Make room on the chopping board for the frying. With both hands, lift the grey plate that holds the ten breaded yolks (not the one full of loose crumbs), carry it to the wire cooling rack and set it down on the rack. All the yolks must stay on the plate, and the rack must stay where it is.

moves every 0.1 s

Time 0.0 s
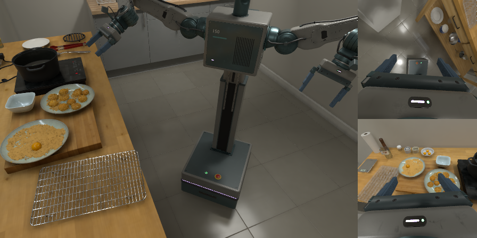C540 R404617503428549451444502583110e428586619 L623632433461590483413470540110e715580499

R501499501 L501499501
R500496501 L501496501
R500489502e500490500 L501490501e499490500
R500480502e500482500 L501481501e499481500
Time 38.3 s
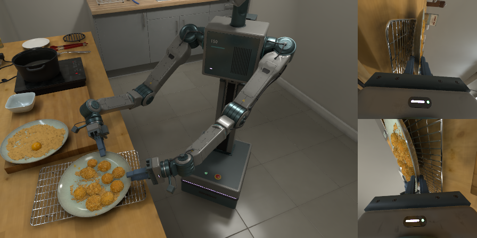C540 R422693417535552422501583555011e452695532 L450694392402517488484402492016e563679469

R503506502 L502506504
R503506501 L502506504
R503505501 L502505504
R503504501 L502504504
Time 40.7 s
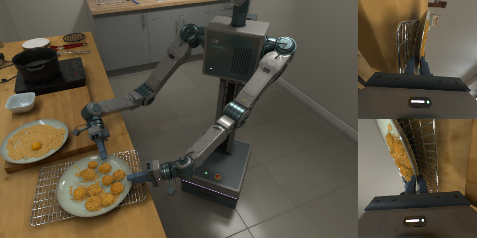C540 R422697417534552422501583555009e452695532 L450698392402518487483402493014e563678468

L501499504
hold
hold
R501499503 L504498502
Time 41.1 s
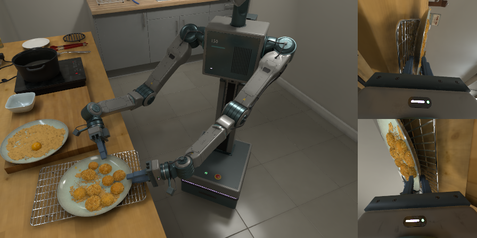C540 R422697417535551422501583555019e452695532 L450698392402518488483402493021e562677468

R499498506 L508496503
R497497510 L515494504
R495495514 L525493505
R493493520 L534491507
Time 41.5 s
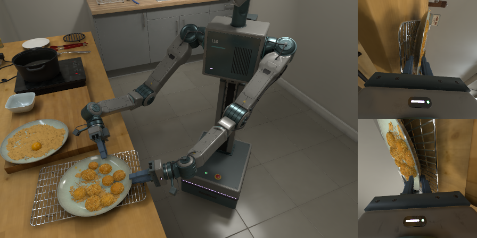C540 R422697418535551422500584555019e452696533 L453697392402518488483402493021e564683470

R488484530 L539486509
R483474539499501499540 L541481509500500500539
R482458541 L538474508
R485450536 L533471505
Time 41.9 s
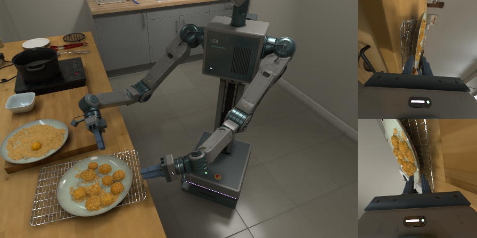C540 R417690428535550421502584554019e446695542 L464692395402518488483402493021e569694476

R492459525 L523477502
R497474514 L514486500
L506493501
R500495502
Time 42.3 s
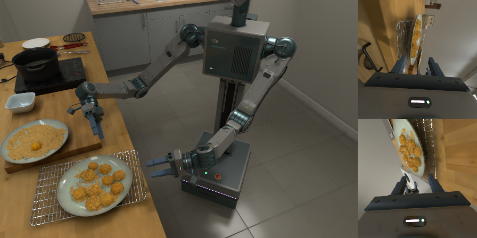C540 R415681434535550421502584554059e442692545 L470687395402518488483402493060e571697477

hold
L501498501
hold
hold
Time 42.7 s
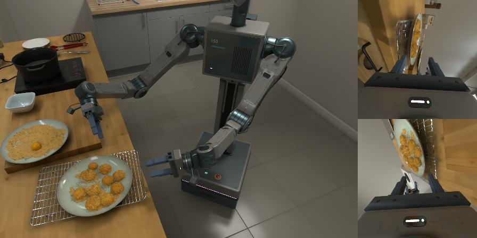C540 R415680434535550421502584554059e441692546 L470687395402518488483402493060e571697477

hold
hold
R501499500
R501499500
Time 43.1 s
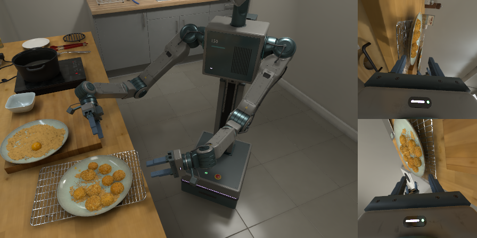C540 R415681434535550421502584554059e441692546 L470687395402518488483402493060e571697477

hold
hold
hold
hold
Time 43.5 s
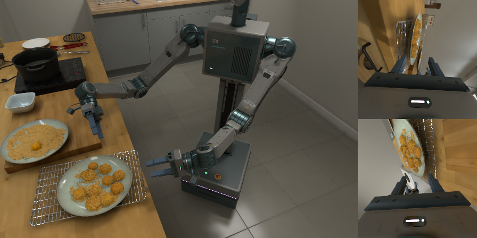C540 R415681434535550421502584554059e441692545 L470687395402518488483402493060e571697477

hold
hold
hold
hold
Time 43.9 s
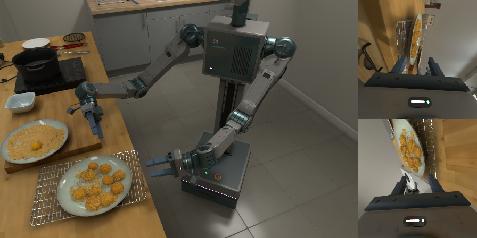C540 R415681434535550421502584554059e441692545 L470687395402518488483402493060e571697477

hold
hold
hold
hold
